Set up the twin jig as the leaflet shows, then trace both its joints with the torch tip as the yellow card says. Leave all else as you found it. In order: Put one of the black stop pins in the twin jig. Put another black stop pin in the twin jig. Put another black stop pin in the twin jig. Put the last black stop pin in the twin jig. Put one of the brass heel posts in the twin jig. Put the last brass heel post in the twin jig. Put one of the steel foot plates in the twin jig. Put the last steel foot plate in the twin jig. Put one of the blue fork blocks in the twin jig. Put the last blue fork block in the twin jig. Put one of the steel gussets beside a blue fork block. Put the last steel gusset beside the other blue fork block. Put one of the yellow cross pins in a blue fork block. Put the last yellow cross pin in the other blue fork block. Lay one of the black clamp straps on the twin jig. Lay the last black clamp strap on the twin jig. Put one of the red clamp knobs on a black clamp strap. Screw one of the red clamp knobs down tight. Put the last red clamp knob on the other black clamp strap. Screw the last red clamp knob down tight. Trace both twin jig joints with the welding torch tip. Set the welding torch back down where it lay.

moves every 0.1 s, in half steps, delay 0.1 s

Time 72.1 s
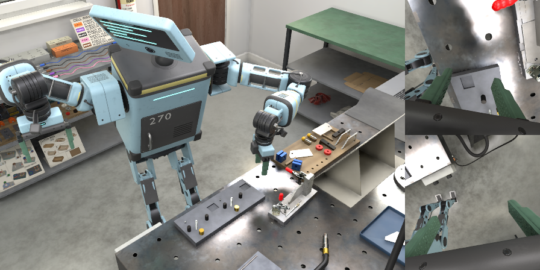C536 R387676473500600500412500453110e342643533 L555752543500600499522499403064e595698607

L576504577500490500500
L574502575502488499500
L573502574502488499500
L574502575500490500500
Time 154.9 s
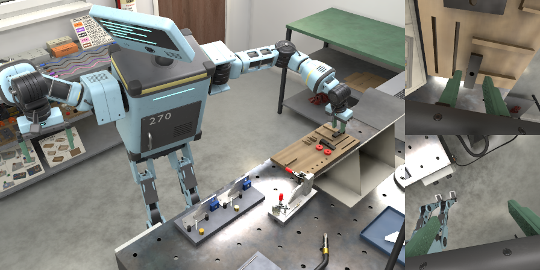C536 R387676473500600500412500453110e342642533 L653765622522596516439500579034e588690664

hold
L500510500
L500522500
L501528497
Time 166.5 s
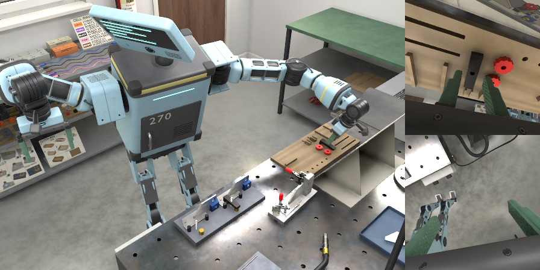C536 R387676474500600500412500453110e342643533 L639766601474593526429500429034e596698636

L500508500
L500518500
L500526500
L502528499
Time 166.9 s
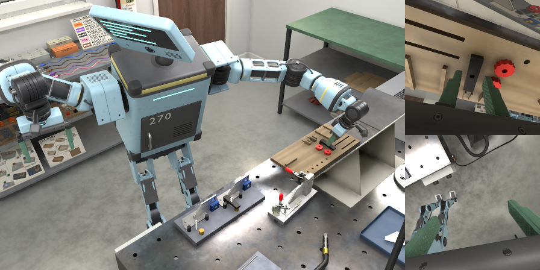C536 R387676473500600500412500453110e342643533 L639769601474593526429500429034e596699635

L501524497
L499514498
L500506500
hold
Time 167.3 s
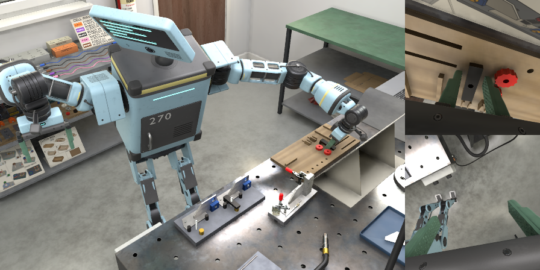C536 R387676473500600500412500453110e342643533 L639773601474593526429500429034e596701634

hold
L500500500500500500466
hold
hold
hold
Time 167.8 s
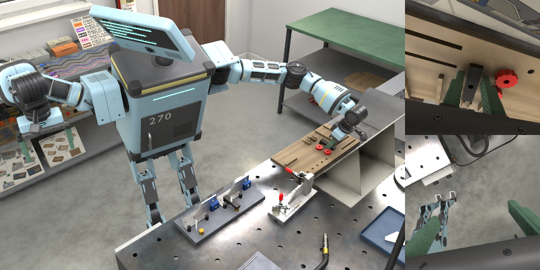C536 R387676473500600500412500453110e342643533 L639773601474593526429500429020e596701634

L500494500
L500476500
L496458498
L486446490
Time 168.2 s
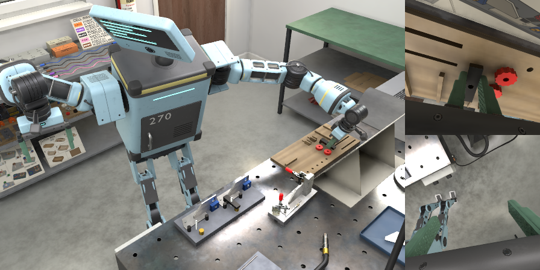C536 R387676473500600500412500453110e342643533 L639771601474593526429500429019e596700635

L470442477
L446452459499500498500
L425466442
L416470436497502499500e501488502
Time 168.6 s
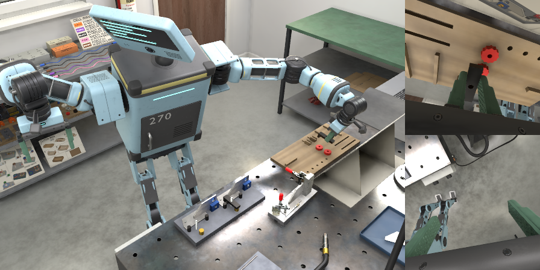C536 R387676474500600500412500453110e342642533 L632760596475594525429500429019e596696639

L415472434497502499500
L415472434497500499500
L414472432497502499500
L415472434
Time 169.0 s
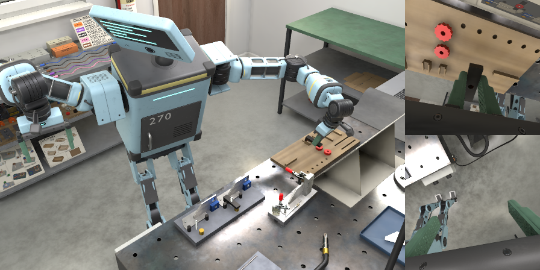C536 R387676474500600500412500453110e342643533 L614754581477594524429500430019e596695638

L415474434497502499500
L415476434e503496457
L413478435497502499500
L413482435
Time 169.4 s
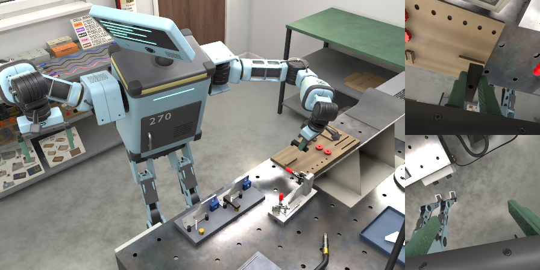C536 R387676473500600500412500453110e342643533 L596748566478595522428500431019e597695630

L412488434497500499500
L414494432496500498500
L414498432
L414500432499502498500e483502420
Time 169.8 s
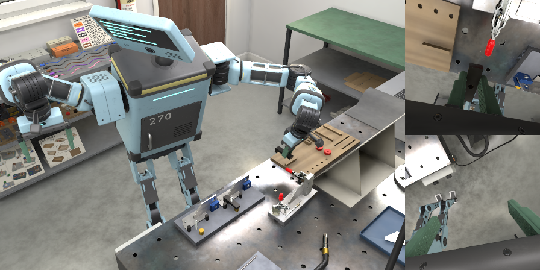C536 R387676473500600500412500453110e342643533 L577745551480596521427500431019e597696616

L412500434499502498500e479500418
L414500432496502498500e474504419
L412504434e468508416
L414500432496502498500e462504417
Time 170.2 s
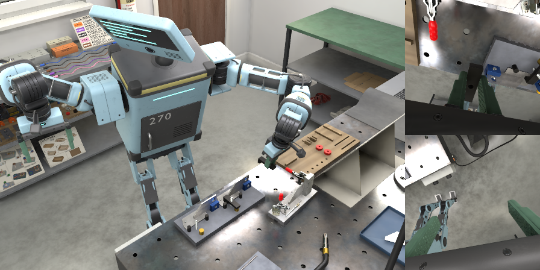C536 R387677473500600500412500453110e342643533 L558746536482596520426500433019e592697598

L412502434e454502417
L412504434497502499500e449502421
L415504434496502498500
L415504434
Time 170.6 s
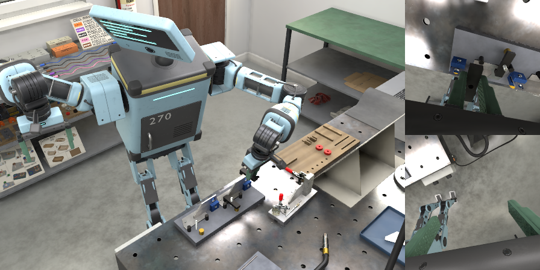C536 R387676474500600500412500453110e342642533 L539746521483597518425500434019e582697579

L412504434496502498500
L412506434
L414508432496502498500
L415508434e411492439
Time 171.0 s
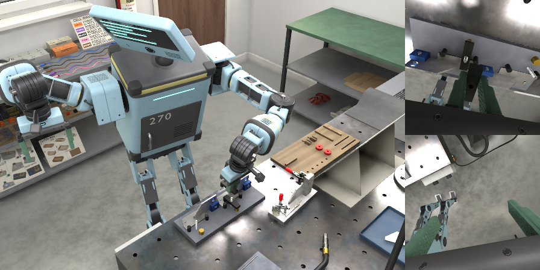C536 R387676473500600500412500453110e342642533 L520747506486598517424500435019e567698562

L412508434496502498500e404490444
L415508434496502498500e396494449
L420516438496502498500e393500459
L442530452e413506474
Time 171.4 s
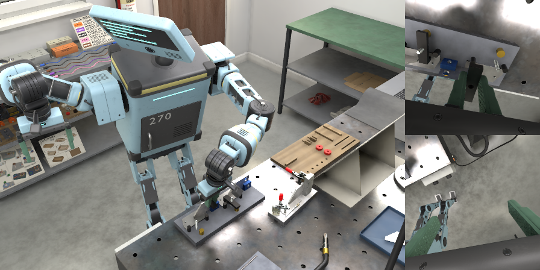C536 R387676473500600500412500453110e342643533 L501750491487598515424500435019e546697549

L465548473e441518487
L487550487e471524496
L499540496
L503522501
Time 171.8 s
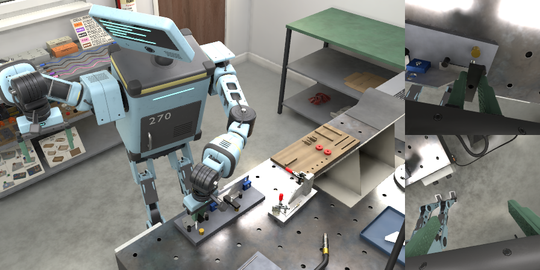C536 R387676473500600500412500453110e342642533 L492758484488598514423500436019e531700545

hold
hold
hold
L500500500
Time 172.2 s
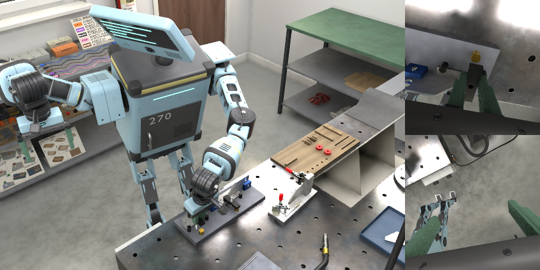C536 R387676474500600500412500453110e342642533 L492761484488598514423500436019e531702546

L500504500
L500508500
L500510500
L500510500
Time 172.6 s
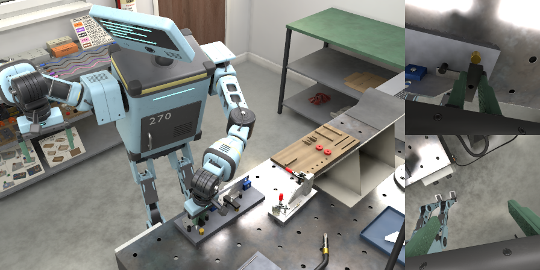C536 R387676473500600500412500453110e342642533 L492762484488598514423500436019e531702546

L500510500
L500512500
L500512500
L500510500
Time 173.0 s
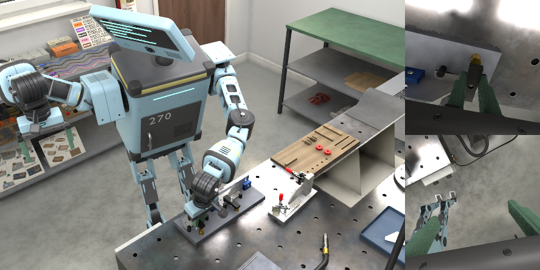C536 R387676473500600500412500453110e342642533 L492765484488598514423500436019e531704546

L502510499
L500510500
L500510500
L500510500
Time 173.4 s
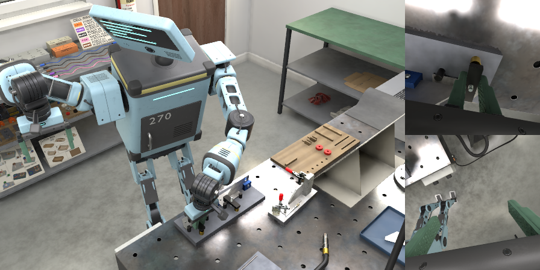C536 R387676473500600500412500453110e342642533 L492767483488598514423500436019e530705546

L500512500
L500510500
L500506500
hold
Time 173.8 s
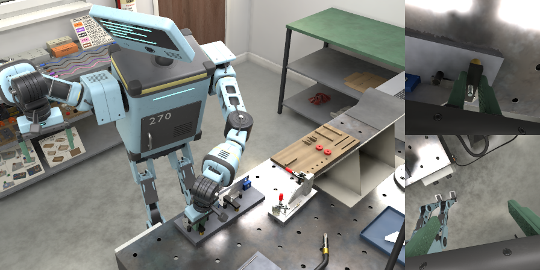C536 R387676474500600500412500453110e342642533 L492769483488598514423500436019e529706546

hold
L500500500
hold
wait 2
L500500500500500500511
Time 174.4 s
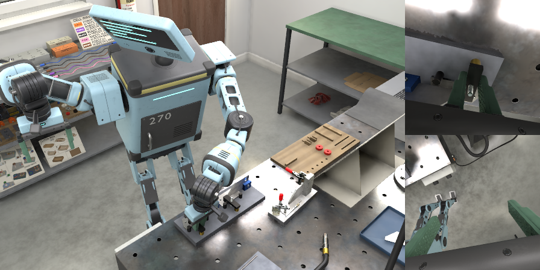C536 R387676473500600500412500453110e342642533 L492769483488598514423500436019e529706546

hold
hold
hold
hold
L500488500
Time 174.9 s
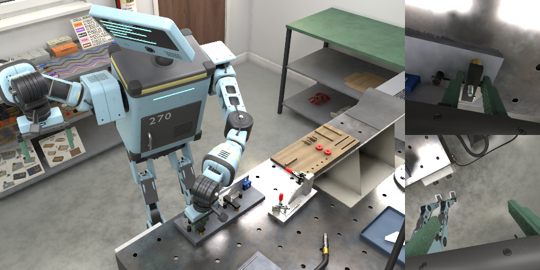C536 R387676473500600500412500453110e342642533 L492769483488598514423500436030e529706546

L500468500
L508446504
L518432512500500500514
L541442528
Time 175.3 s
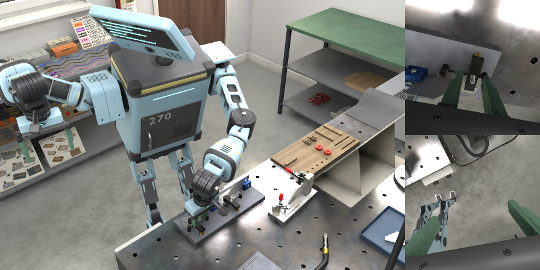C536 R387676473500600500412500453110e342642533 L493760484488598514423500436030e532703546

L567466549499500498500e599486530
L584484561498498497500e611494544
L588492564e605498552
L587494562499500498500
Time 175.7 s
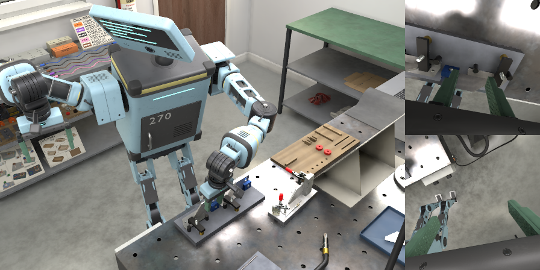C536 R387676473500600500412500453110e342642533 L508753495490599512424500435044e551700552

L587496562499500498500
L587494562499498498500
L588494564
L587494565499500498500e571492573
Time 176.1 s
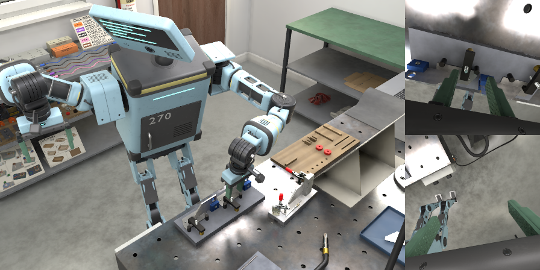C536 R387676473500600500412500453110e342642533 L527752509491599510424500435044e571700566

L587494565498500497500e564488578
L587494562e558490579
L587494562499498498500e551492584
L586496563499498498500e545494585
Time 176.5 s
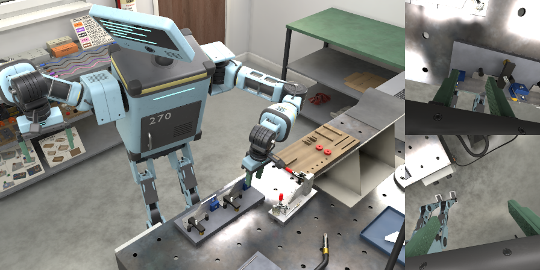C536 R387676473500600500412500453110e342642533 L546751523493599508424500435044e585698584

L587492562498498497500e539490587
L587496562e532492587
L587494562499498498500e527490588
L587496562498498497500e521490589
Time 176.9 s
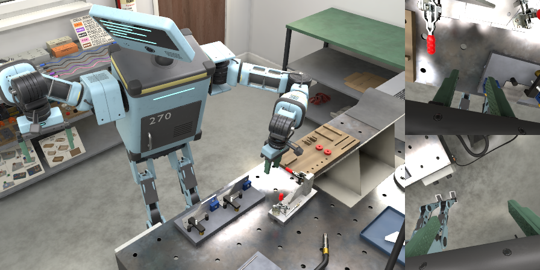C536 R387676474500600500412500453110e342642533 L565749537494600506425500434044e594697603

L586500563e515492587
L586498560498500497500
L586506563
L587510562499498498500
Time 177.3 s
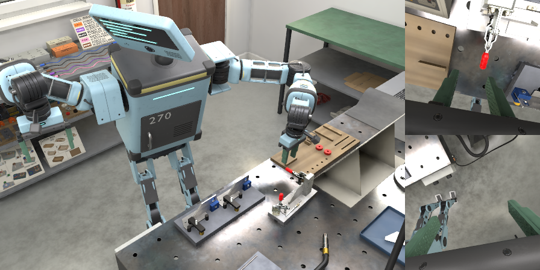C536 R387676474500600500412500453110e342642533 L583749552496600505426500433044e597694623

L586514560498498497500
L586520560498498497500
L584522561498498497500
L584522561
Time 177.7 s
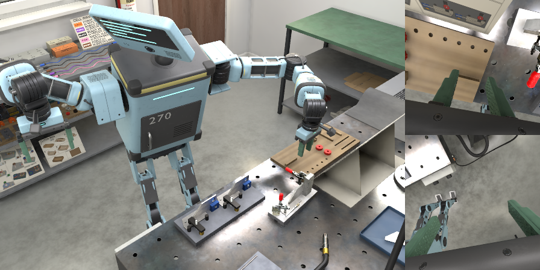C536 R387676474500600500412500453110e342642533 L602752566498600503427500432044e596694639

L584522561496500498500
L584522561
L583522560498498497500
L580524555498498497500
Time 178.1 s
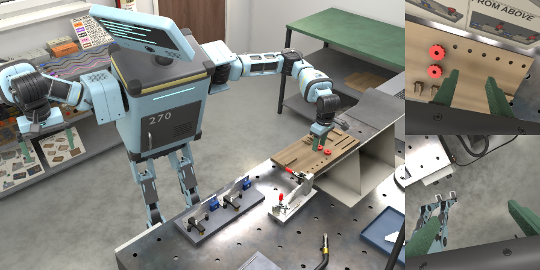C536 R387676474500600500412500453110e342642533 L621757580499600501427500432044e594693649

L572530550498498497500
L549534534
L521536517
L505524504
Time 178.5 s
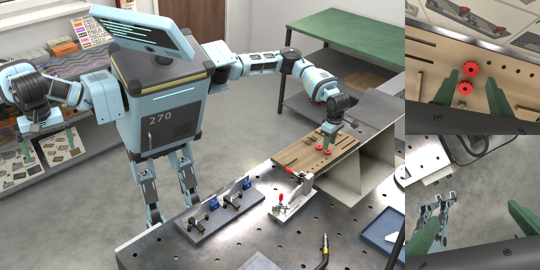C536 R387676474500600500412500453110e342642533 L634764589500600500428500431044e593693653

L500510500
hold
hold
L500512500
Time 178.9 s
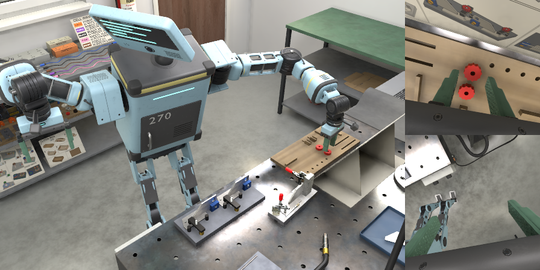C536 R387676474500600500412500453110e342642533 L634766590501600500428501431044e593693652

L500524500
L499528498
L500526500
L502518499
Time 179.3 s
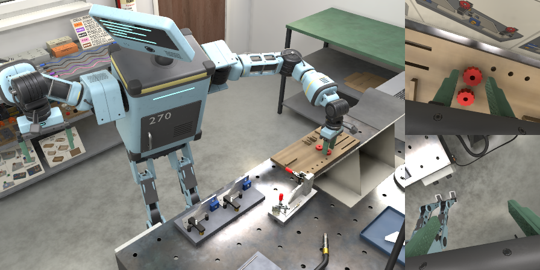C536 R387676473500600500412500453110e342642533 L634771589501600500428501431044e593694651

L500510500
hold
L500502500
L500502500500500500460
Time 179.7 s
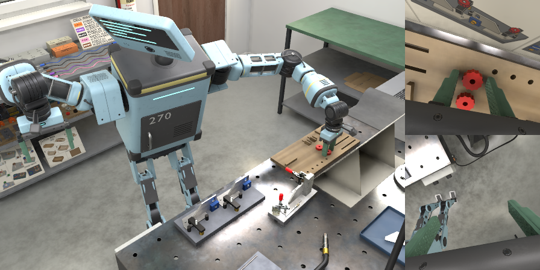C536 R387676473500600500412500453110e342642533 L634773590501600500428501431044e593695651

L500500500500500500460
L500500500500500500466
hold
L500496500
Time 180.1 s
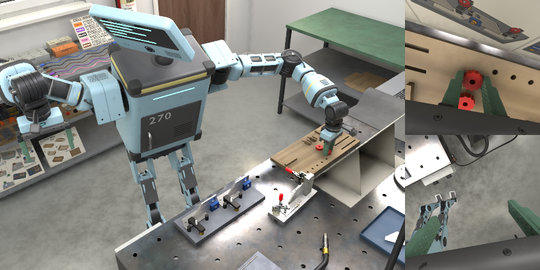C536 R387676473500600500412500453110e342642533 L634773590501600500428501431029e593695651

L499480498
L495462496
L483452489500496500500
L468452481500492500500
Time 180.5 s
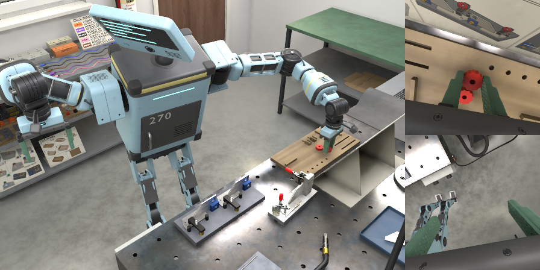C536 R387676473500600500412500453110e342642533 L633768589501600500428501431029e593694652

L448460465500486500500
L432468452500480500500
L420472445500476500500
L414472444501476502500e508496476
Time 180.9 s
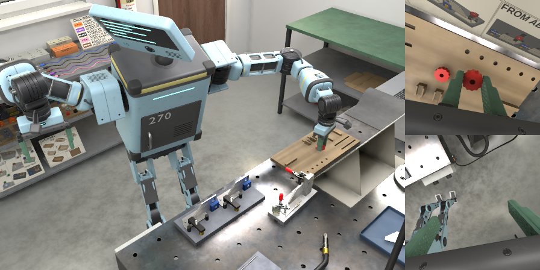C536 R387676473500600500412500453110e342642533 L618759578502600500439501421029e593693651

L414472444501476502500
L416470443498474501500
L414474444498474501500
L413472442500476500500
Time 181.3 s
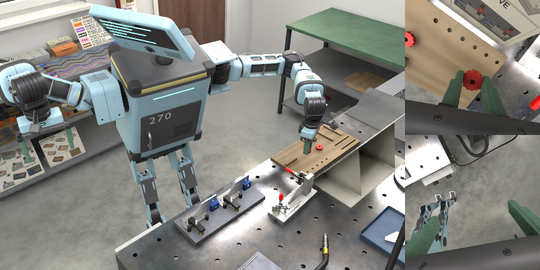C536 R387676473500600500412500453110e342642533 L602753567501600500453500412029e595693645

L415474441501474502500e509500438
L416478443499472503500
L414486444500474500500
L411492442500478500500
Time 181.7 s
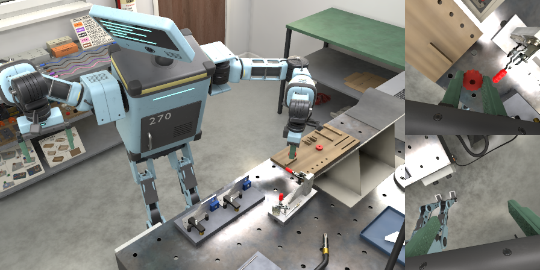C536 R387676473500600500412500453110e342642533 L583748554501600500471500404029e597693632

L412498441500478500500
L412504441498478501500e489508416
L412508441498476501500e484506412
L412510441500472500500
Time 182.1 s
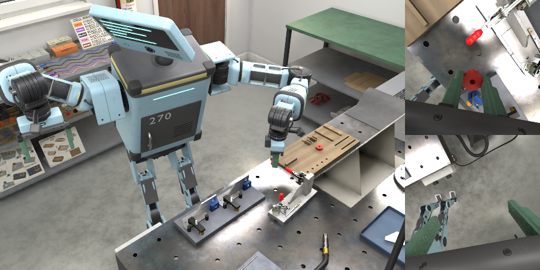C536 R387676473500600500412500453110e342642533 L564748541501600500488500401029e596696613

L411512442500472500500
L412510441498474501500
L412512441498474501500
L413512442500474500500e450508415
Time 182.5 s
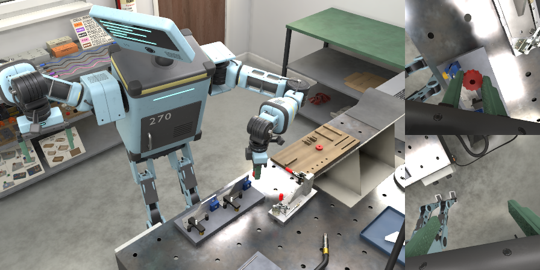C536 R387676473500600500412500453110e342643533 L545751527500600500509500400029e590699593

L417510445500476500500e449506424
L425510449498480501500e450508432
L438520462498484501500e458514448
L457522471498486501500
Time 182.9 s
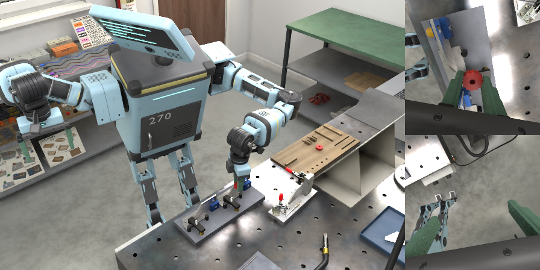C536 R387677473500600500412500453110e342642533 L528754516500600500525500403029e579701575

L477530484
L492534496
L500522500
hold
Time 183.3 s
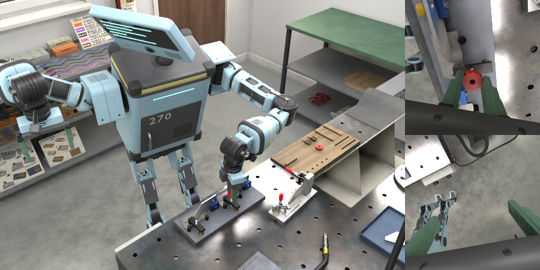C536 R387676473500600500412500453110e342642533 L523760513500600500530500405029e574705570

hold
L500502500
L500506500
L500510500
L500510500
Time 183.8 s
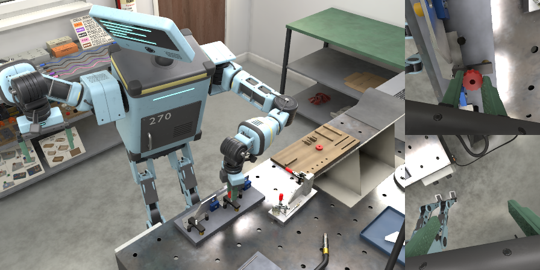C536 R387676473500600500412500453110e342642533 L523761512500600499530500405029e574705571

L500510500
L500512500
L500512500
L500510500
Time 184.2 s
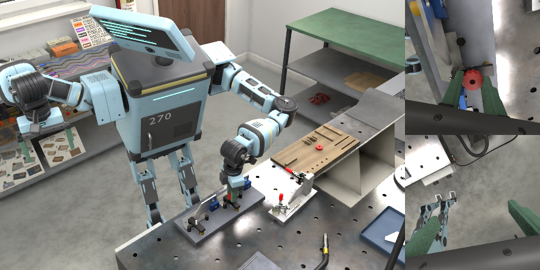C536 R387676473500600500412500453110e342643533 L523763513500600500530500405029e574707571

L500508500
hold
hold
L500502500499544498500
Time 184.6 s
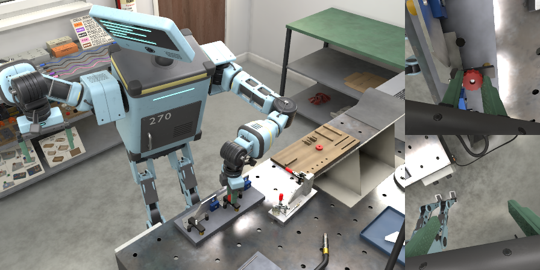C536 R387676474500600500412500453110e342643533 L523765513500600500530500405029e574707571

L500502500499590498500e501484497
L500502500500606500500
L500502500500608500500
L500502500499608498500
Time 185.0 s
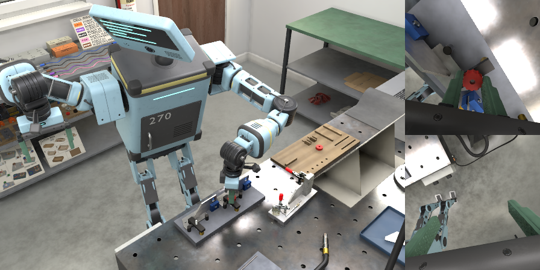C536 R387676474500600500412500453110e342642533 L523765513500600500467500405029e574705570

L500502500500608500500e502486496
L500502500500608500500
L500502500500608500500
L500502500500608500500e499488498
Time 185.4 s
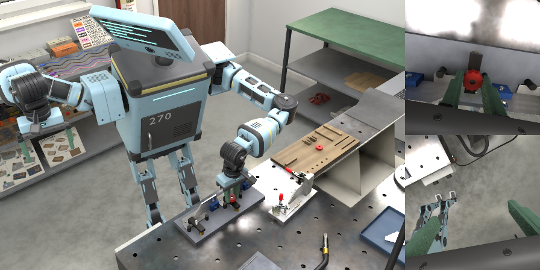C536 R387677474500600500412500453110e342643533 L523765513500600499413500451029e574703570

L500502500500608500500
L500502500500608500500
L500502500500608500500e501490497
L500502500500608500500
